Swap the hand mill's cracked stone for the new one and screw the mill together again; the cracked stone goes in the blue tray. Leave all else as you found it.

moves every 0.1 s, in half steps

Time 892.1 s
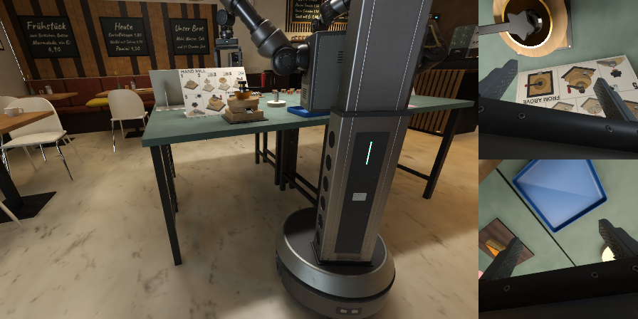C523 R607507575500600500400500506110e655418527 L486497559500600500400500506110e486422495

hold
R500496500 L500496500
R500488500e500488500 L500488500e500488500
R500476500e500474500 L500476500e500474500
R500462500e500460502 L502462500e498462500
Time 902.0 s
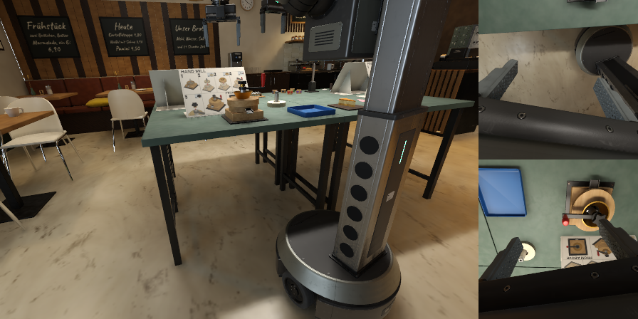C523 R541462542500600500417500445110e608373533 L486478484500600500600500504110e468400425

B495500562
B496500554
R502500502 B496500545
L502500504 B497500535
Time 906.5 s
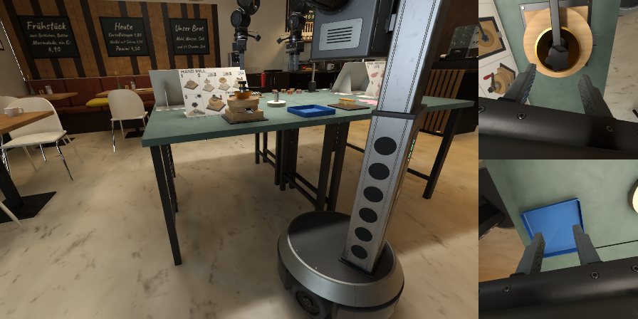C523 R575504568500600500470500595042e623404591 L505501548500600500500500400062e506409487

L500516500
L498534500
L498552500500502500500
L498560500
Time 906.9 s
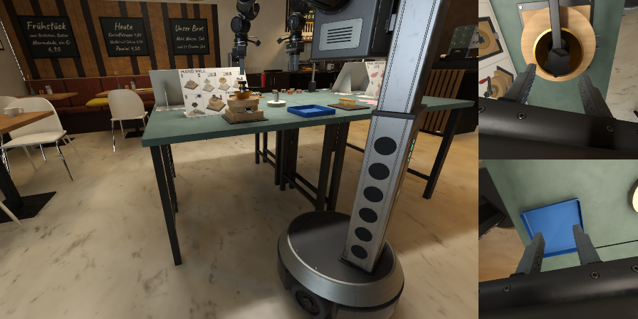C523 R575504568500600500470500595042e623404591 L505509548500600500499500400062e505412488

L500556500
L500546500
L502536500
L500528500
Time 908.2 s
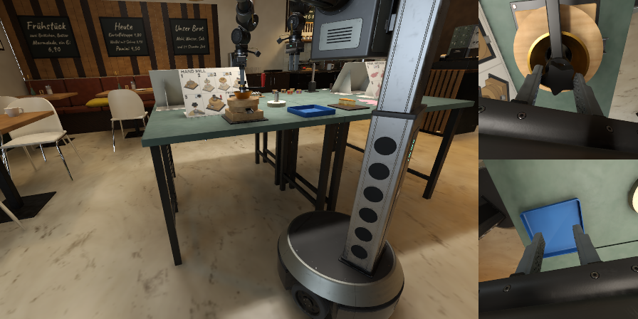C523 R575504568500600500470500595042e623404591 L505519548500600500499500400044e504420491

L500498500502500500490
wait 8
L500496500500454500500
L500496500500408500500
L500496500500378500500
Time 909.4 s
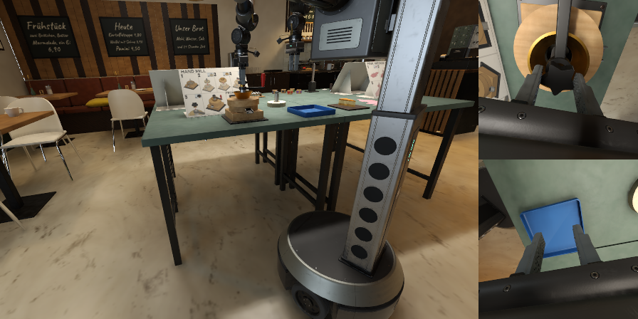C523 R575504568500600500470500595042e623404591 L505519548500600500526500403044e502422490

L500496500500374500500
L500496500500376500500
L500496500500376500500
L500496502500376500500
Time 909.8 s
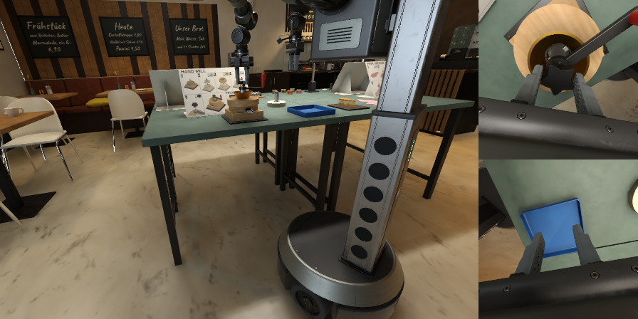C523 R575504568500600500470500595042e623404591 L505519548500600500590500456044e499428490

L500496502500376500500
L500496502500376500500e498510500
L500496502500376500500e502496500
L498496502500376500500e502494500
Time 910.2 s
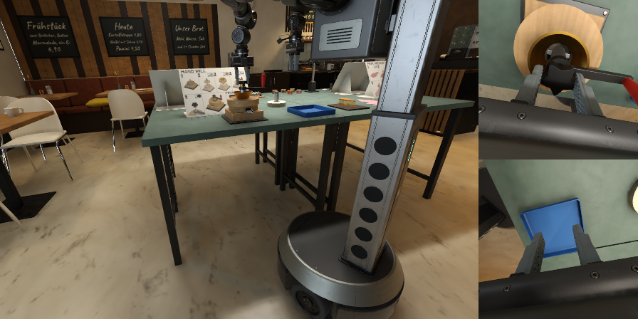C523 R575504568500600500470500595042e624404591 L505519548500600500593500538044e498431489

L498496502500378500500e500500500
L498496502500376500500e502496500
L498496502500376500500e502498500
L498496502500378500500e500496498
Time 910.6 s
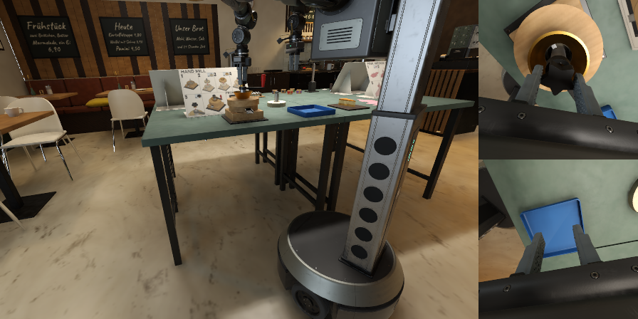C523 R575504568500600500470500595042e623404591 L505519548500600500534500594044e498431490

L498496502500378500500e500496498
L498496502500376500500e500496498
L498496502500376500500e498496496
L496496500500376500500e500494498
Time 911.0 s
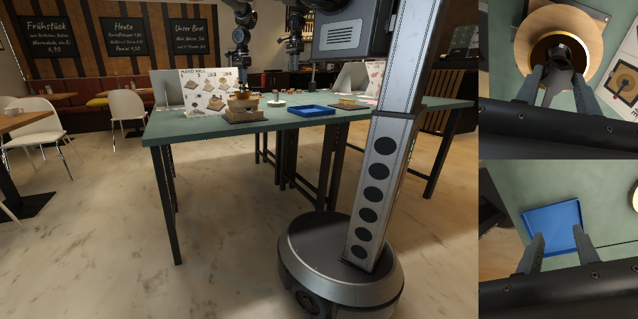C523 R575504568500600500470500595042e624404591 L505519548500600500453500588044e498431490

L496496500500378500500e498500498
L496496500502378500500e496500498
L498496500502376500500e498496498
L498496500500376500500e498500498
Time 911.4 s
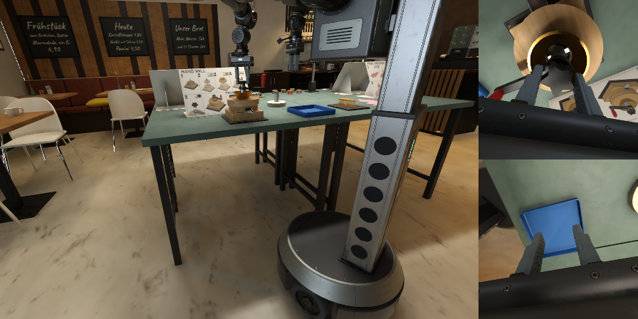C523 R575504568500600500470500595042e624404591 L505519548500600500403500524044e498430490

L498496500500378500500e498500498
L498496500502378500500
L498496498500384500500e494510498
L498496498500424500500
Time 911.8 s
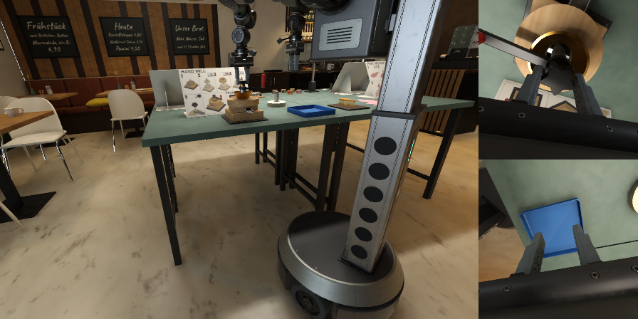C523 R575504568500600500470500595042e623404591 L505519548500600500416500446044e497432490

L498496498500466500500
hold
hold
L498496498500502500513
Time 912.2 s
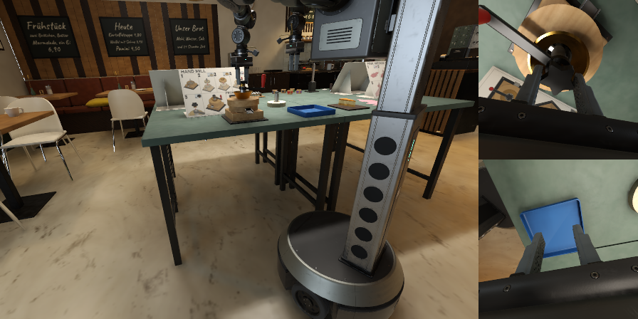C523 R575504568500600500470500595042e623404591 L505519548500600500425500433044e497433490

hold
hold
hold
L502502500500510500500
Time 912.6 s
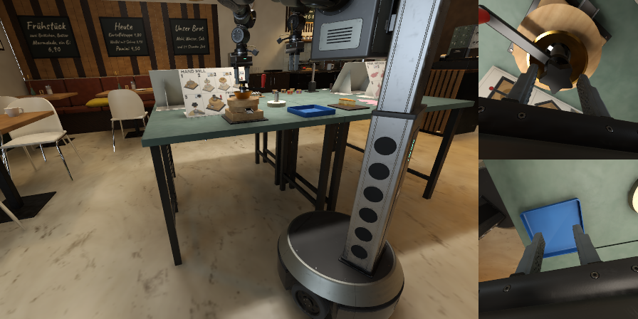C523 R575504568500600500470500595042e623404591 L504518548500600500425500434057e497433489

L502502500500548500500e506484500
L502500500500594500500
L500498500500620500500
L500498500500628500500
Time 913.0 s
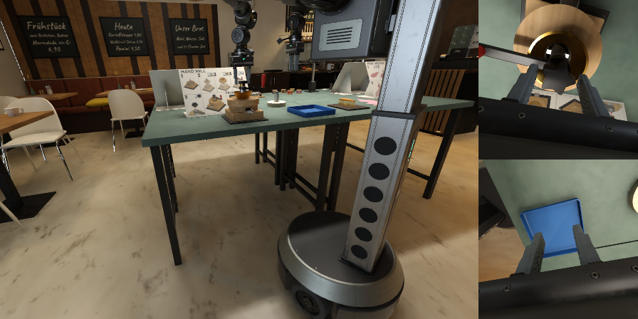C523 R575504568500600500470500595042e623404591 L504518548500600500402500480057e499429490

L500500500502628500500e514466501
L502500500500628500500
L500498498500628500500
L500498498500628500500e510482501
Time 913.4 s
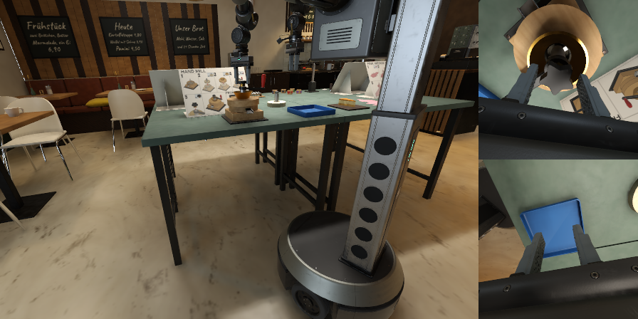C523 R575504568500600500470500595042e623404591 L505518548500600500421500562057e502423490

L500500498500628500500e502492498
L500500500500626500500e500500500
L500500500502628500500e500498500
L500500500502628500500e500498500
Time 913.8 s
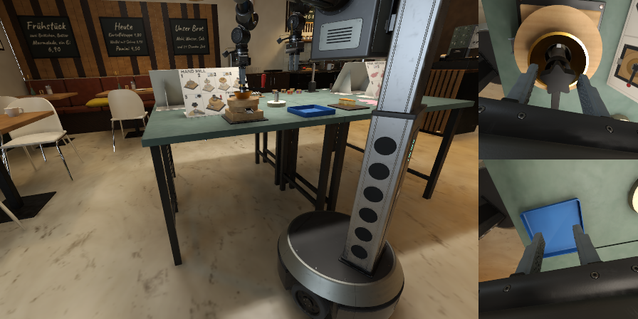C523 R575504568500600500470500595042e623404591 L505518548500600500497500600057e502422490

L500500500500626500500e500502500
L500500500500628502500e500502500
L500500500500626500500e500500500
L500498500500626500500e500500500
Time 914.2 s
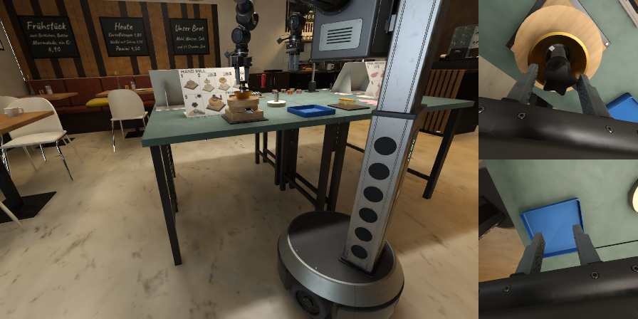C523 R575504568500600500470500595042e623404591 L505518548500600500574500567057e502422490

L500500500500628500500e500500500
L500500500502628500500e500500500
L500500500502628500500e496500498
L500500500500628500500e502498500
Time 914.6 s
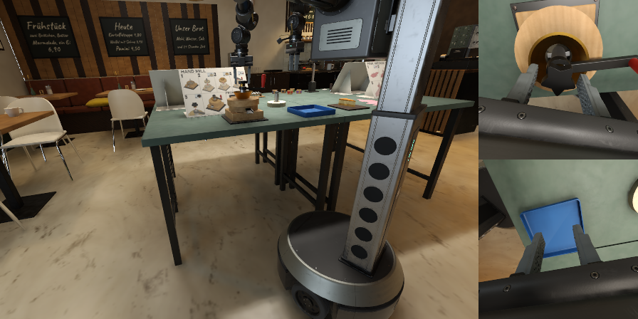C523 R575504568500600500470500595042e624404591 L504518548500600500599500487057e502422490

L500500498500628500500e502496500
L500500500500628500500e502498500
L500498500500628500500e500500500
L500500500500628500500e498504500
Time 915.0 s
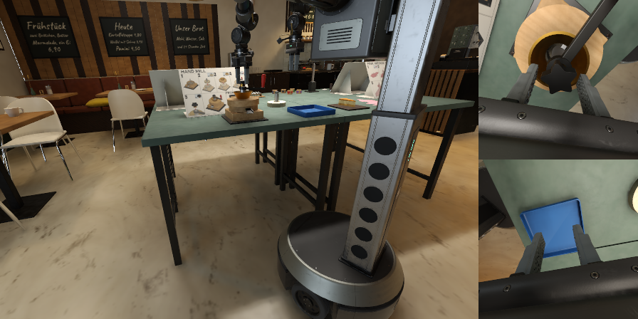C523 R575504568500600500470500595042e623404591 L504518548500600500554500416057e502421490

L500500498500626500500
L500500498500620500460
L500498500500580500460
L500498500502534500460
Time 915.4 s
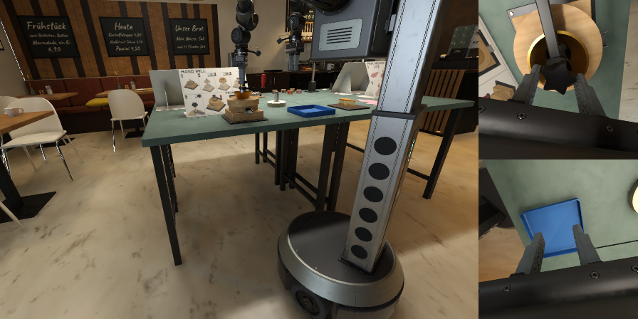C523 R575504568500600500470500595042e623404591 L504518548500600500482500402045e504419491

L502500500502506500460
L502500500500492500490
L502498500500452500490
L502498500500406500490
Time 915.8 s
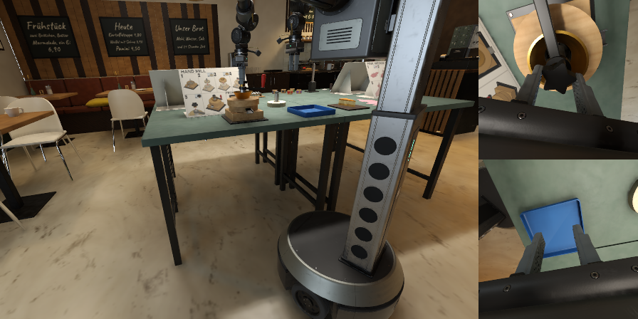C523 R575504568500600500470500595042e623404591 L504518548500600500490500401044e504419490

L502498502500378500500
L500498502500372500500
L500498502500370500500
L500498502500370500500
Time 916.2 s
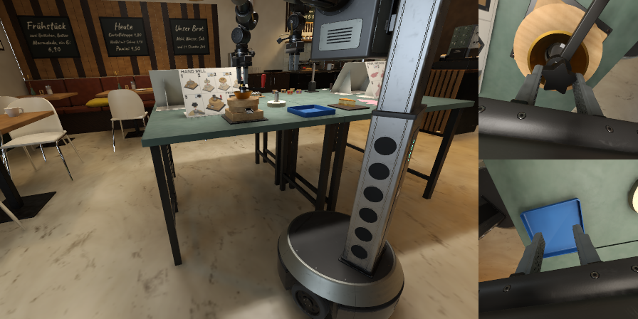C523 R575504568500600500470500595042e623404591 L505518548500600500566500425044e500425490

L500498502500370500500
L500498502500370500500
L498498502502370500500e492518499
L498498504502370500500e498504500
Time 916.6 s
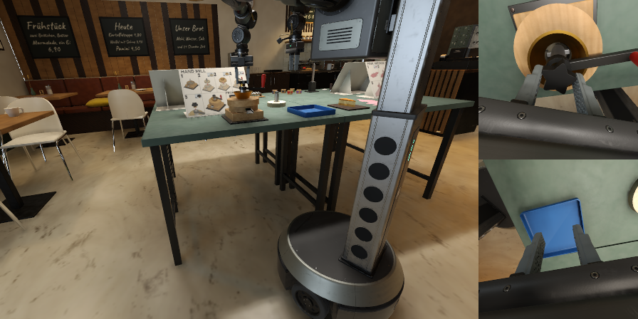C523 R575504568500600500470500595042e624404591 L505518548500600500600500502044e498430490

L498498502500370500500e502496500
L498498502500370500500e500500500
L496498502500370500500e498500498
L496498502500372500500e498494496
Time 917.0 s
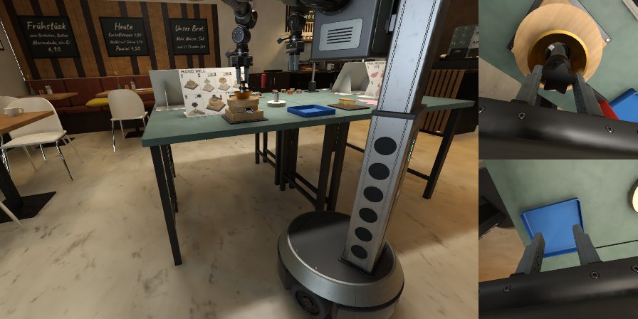C523 R575504568500600500470500595042e624404591 L505518548500600500571500571044e498430490

L496498502500370500500e500496498
L496498502500370500500e498500498
L496498500500372500500e498498498
L496498500500372500500e498498498
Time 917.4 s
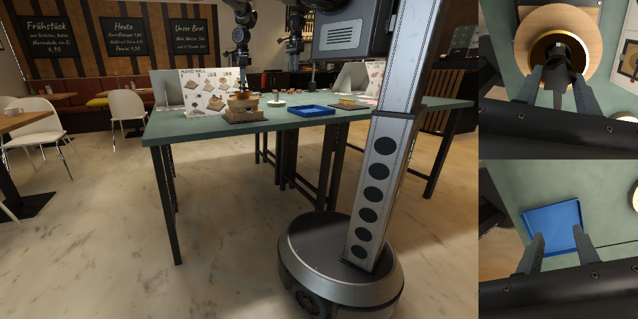C523 R575504568500600500470500595042e624404591 L505518548500600500481500598044e498430490

L496498500500370500500e498500498
L496498498500370500500e498498498
L496498498500372500500e498496498
L498498498500372500500e498498498
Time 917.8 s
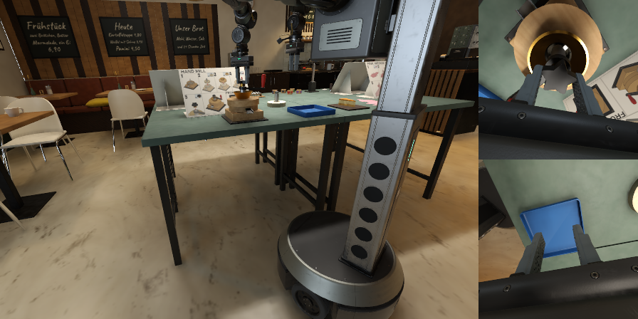C523 R575504568500600500470500595042e624404591 L505518548500600500412500548044e498430490

L498498498500372500500e496504498
L498498498500372500500e500500500
L500498498500372500500e498504500
L500498498500380500500
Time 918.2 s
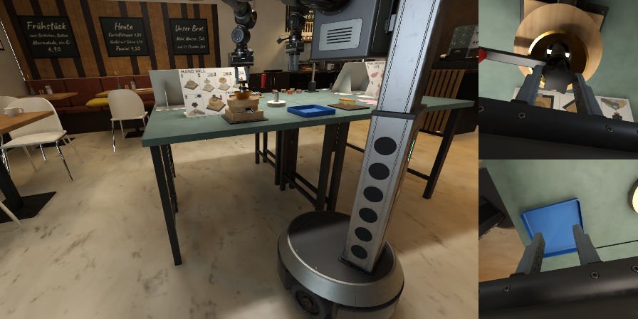C523 R575504568500600500470500595042e623404591 L505518548500600500406500465044e498430490

L500498498500420500500
L500498498500466500500
hold
hold
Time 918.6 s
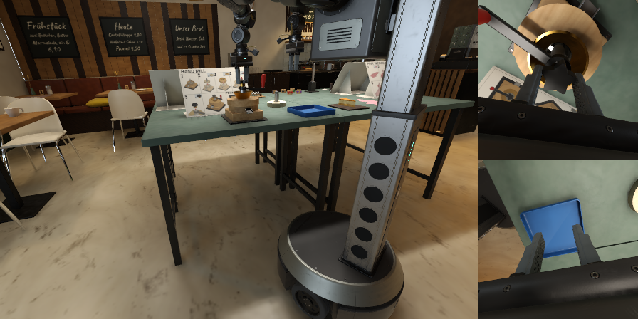C523 R575504568500600500470500595042e623404591 L504518548500600500425500434044e497432489

hold
L500498498500500500513
hold
hold
hold
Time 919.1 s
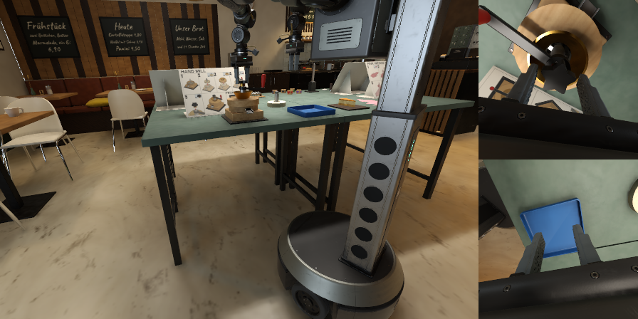C523 R575504568500600500470500595042e623404591 L504518548500600500425500434057e497432489

L502500500500526500500
L500500500500572500500e508478501
L500500500500610500500
L500500500500626500500
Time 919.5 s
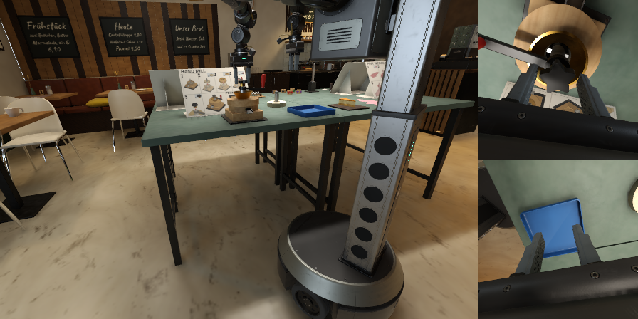C523 R575504568500600500470500595042e623404591 L504518548500600500405500469057e498429489

L502500500500628500500
L500500500500630500500e516468501
L500498500500630500500
L500498500500630500500
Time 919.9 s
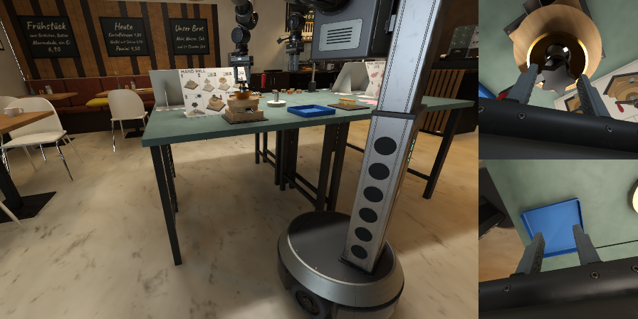C523 R575504568500600500470500595042e624404591 L504518548500600500416500554057e501424490

L500498500502628500500e508482501
L500500500502628500500e502492500
L500502498500628500500e498502500
L500502498500630502500e498504500
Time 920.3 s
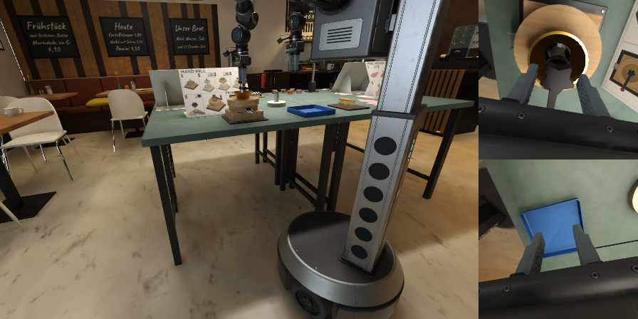C523 R575504568500600500470500595042e623404591 L505518548500600500487500599057e502421490

L500500500500630500500e500502500
L500498500500628500500e502498500
L500498500500628500500e502498500
L500500500502628500500e500498500
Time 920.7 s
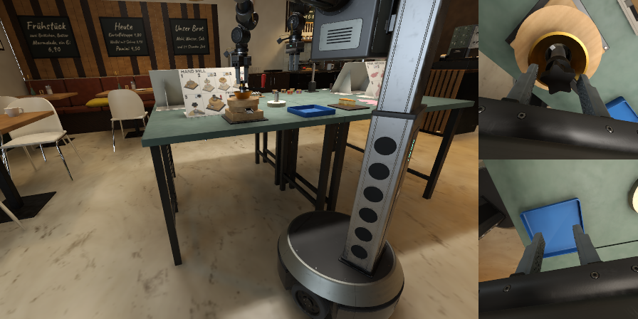C523 R575504568500600500470500595042e624404591 L505518548500600500568500573057e502421490

L500500500502628500500e498500500
L500500500500630500500e498504500
L500500500500630502500
L500500500500628500500e502498500
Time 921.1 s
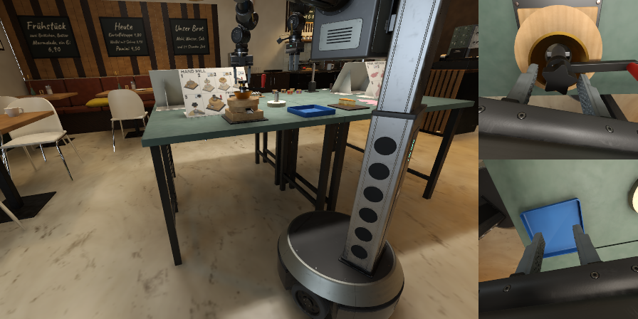C523 R575504568500600500470500595042e623404591 L505518548500600500600500494057e503421490

L500498500500628500500e498500498
L500498500500628500500e494506498
L500500498500630500500e500500500
L500500498500628500500e502496500
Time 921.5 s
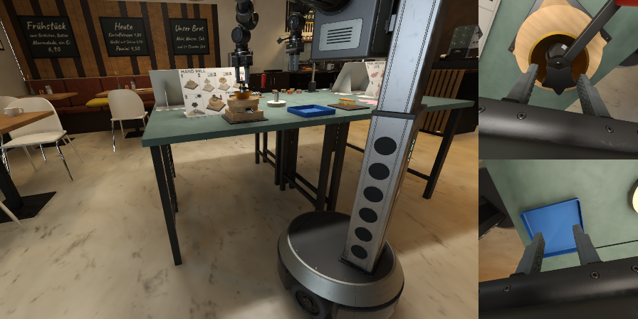C523 R575504568500600500470500595042e624404591 L505518548500600500560500420057e502421490

L500500500500630500500
L500500500500630500500
L500500500500604500460
L500498500500556500460
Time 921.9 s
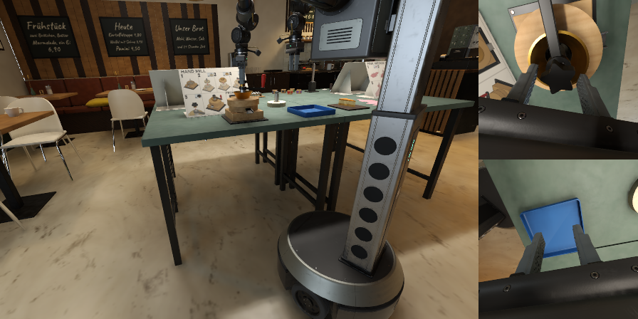C523 R575504568500600500470500595042e624404591 L504518548500600500481500402055e505418491

L500498500500518500460
L500498500500500500490
L500498500500472500490
L500498500500426500490
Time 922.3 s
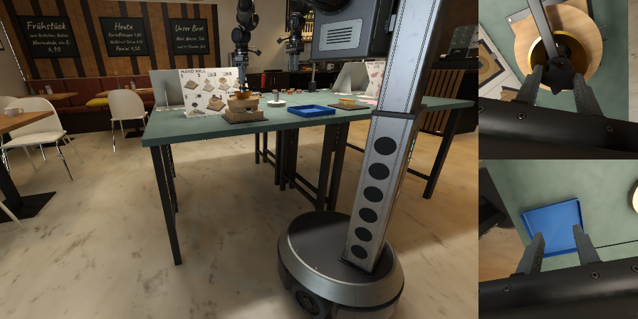C523 R575504568500600500470500595042e624404591 L505518548500600500479500402044e505418491

L500498500500390500500
L500498500500374500500
L500498500500370500500
L500498500500370500500
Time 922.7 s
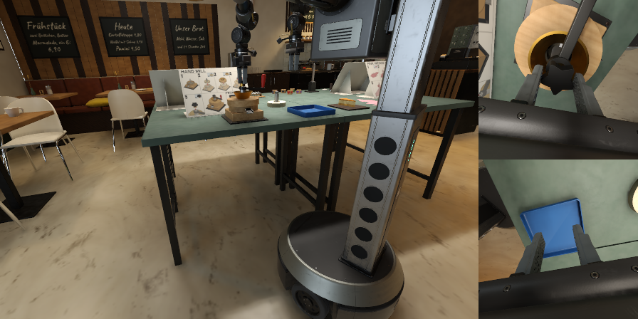C523 R575504568500600500470500595042e624404591 L505518548500600500555500416044e501423490

L500498500500370500500
L500498500500372500500
L500498500500372500500
L500498502500372500500e494516500
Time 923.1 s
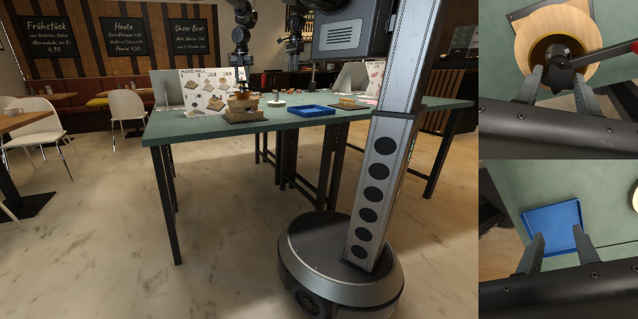C523 R575504568500600500470500595042e624404591 L505518548500600500599500489044e498429489

L500498502500372500500e498506500
L500498502500372500500e500502500
L498498502500370500500e500500500
L498498502500370500500e502496500
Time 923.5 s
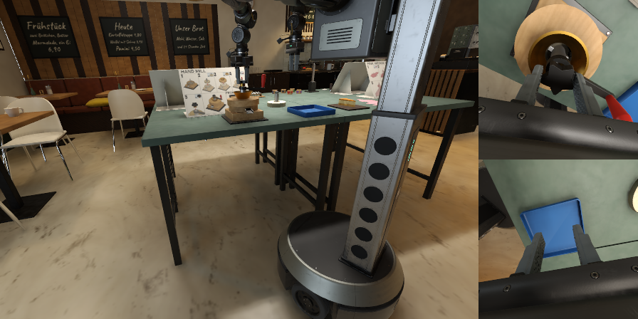C523 R575504568500600500470500595042e623404591 L505518548500600500572500569044e498430489

L498498502500370500500e500500500
L498498502500372500500e500500500
L498498502500370500500e500496498
L498498502500372500500e500496498
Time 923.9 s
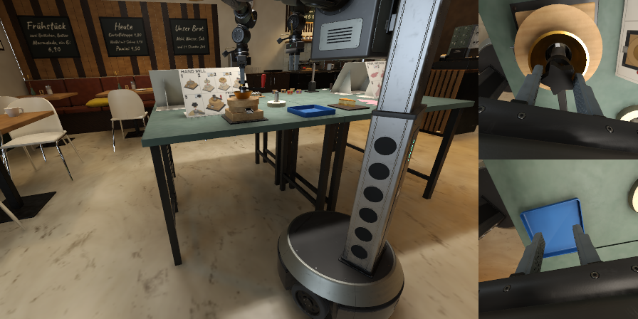C523 R575504568500600500470500595042e623404591 L505518548500600500493500600044e498430490

L498498502500372500500e500502500
L498498500500372500500e498498498
L498498500500370500500e500496498
L498498500500370500500e498500498
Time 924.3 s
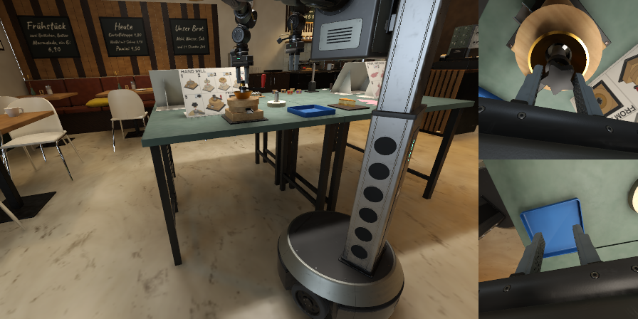C523 R575504568500600500470500595042e623404591 L505518548500600500419500559044e498430490

L498498500500370500500e498500498
L498498500500370500500e500494498
L498498500500372500500e498500498
L498498500500370500500
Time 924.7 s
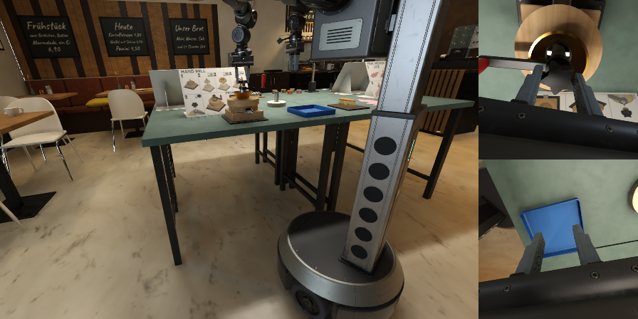C523 R575504568500600500470500595042e623404591 L505518548500600500403500475044e498430490

L498498500500398500500e494512498
L498498500502444500500
hold
hold
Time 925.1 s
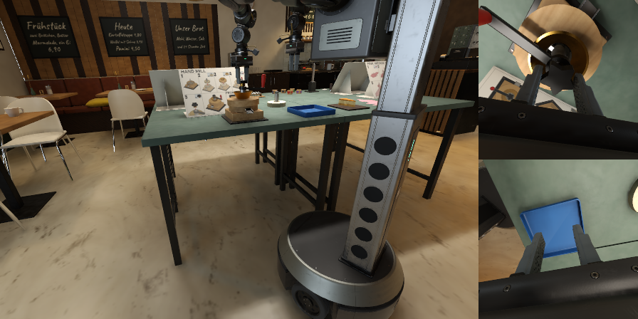C523 R575504568500600500470500595042e623404591 L505518548500600500425500434044e497432490

hold
L498498498500502500513
hold
hold
L500500500
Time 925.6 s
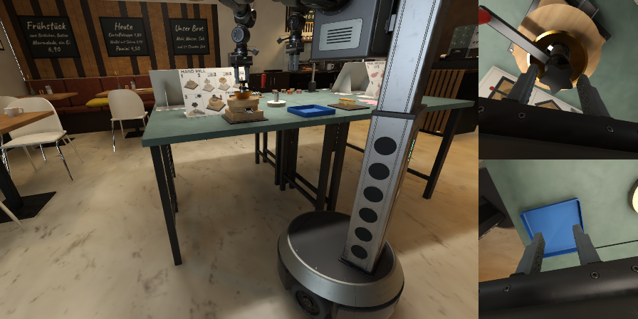C523 R575504568500600500470500595042e623404591 L504518548500600500425500434057e497432490

L502500500502508500500
L502500500500548500500
L500500500500594500500e508472499
L500500500500620500500
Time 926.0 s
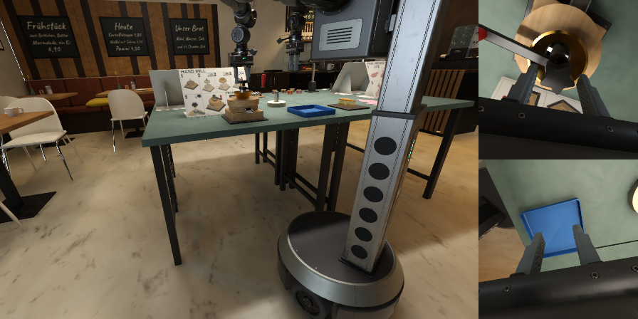C523 R575504568500600500470500595042e623404591 L504518548500600500413500450057e498430489

L500500500500628500500
L502500500500628500500
L500498500500628500500e518466501
L500500500500628500500
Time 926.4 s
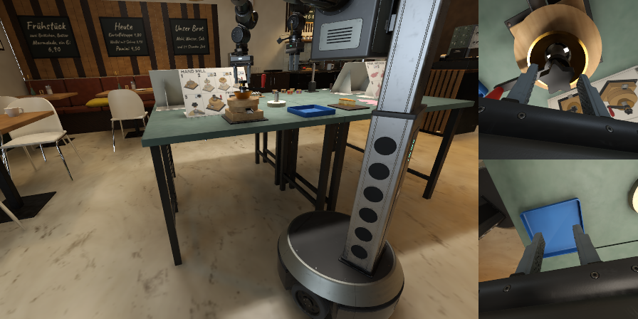C523 R575504568500600500470500595042e623404591 L505518548500600500410500543057e501424490

L500498498500628500500e512478501
L502500498500628500500e502496500
L500500500500628500500e498500498
L498500500500628500500e498504500
